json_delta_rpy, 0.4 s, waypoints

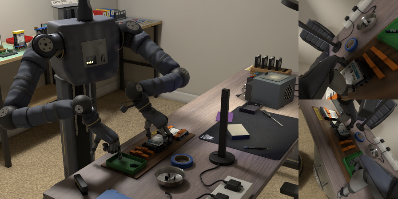R 483 -183 35, -9 -10 -99, 64 75 -14, 64, tips 15 -7 125, 15 101 125, 6 44 74, -10 40 66, -22 39 59. L 507 47 33, -4 13 -99, -95 -32 0, 63, tips 15 -9 125, 23 -86 125, 7 -86 125, -10 -43 56, -22 -42 51. Base. Camera 1704 -905 798, -74 57 -36, 61 79 -1

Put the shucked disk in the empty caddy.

{"right": {"position": {"x": 0.4, "y": -0.2, "z": -0.3}, "thumb": {"thumb_x": 0.0, "thumb_y": -0.3, "thumb_z": 0.5}, "index": {"index_x": -0.5, "index_y": -1.1, "index_z": 0.4}, "middle": {"middle_x": 0.0, "middle_y": 0.0, "middle_z": -0.6}, "ring": {"ring_x": 0.0, "ring_y": 0.0, "ring_z": 0.1}, "little": {"little_x": 0.4, "little_y": 0.1, "little_z": -0.5}}, "left": {"position": {"x": 0.9, "y": 0.6, "z": -8.0}, "rotation": {"roll": 0.0, "pitch": 0.4, "yaw": -0.1}, "grip": 0.50, "thumb": {"thumb_x": 6.0, "thumb_y": -59.2, "thumb_z": -23.1}, "index": {"index_x": -1.4, "index_y": 31.0, "index_z": -5.7}, "middle": {"middle_x": -0.5, "middle_y": 31.1, "middle_z": -8.3}, "ring": {"ring_x": -0.1, "ring_y": -0.2, "ring_z": -0.1}, "little": {"little_x": 0.5, "little_y": -0.1, "little_z": 0.3}}}
